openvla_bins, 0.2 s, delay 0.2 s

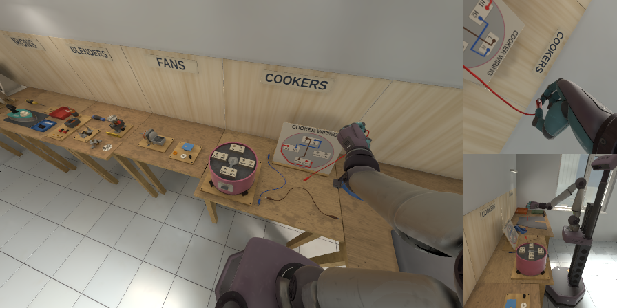R 455 -74 540, 86 -34 37, -50 -71 49, 1, tips 18 35 106, 19 56 108, 7 45 63, -10 43 56, -22 41 51. Base. Camera 795, 0 -62 -78

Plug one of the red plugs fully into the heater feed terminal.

128 128 128 128 128 128 0 128 128 128 128 128 128 128 128 128 128 128 128 128 128 128 128 128 128
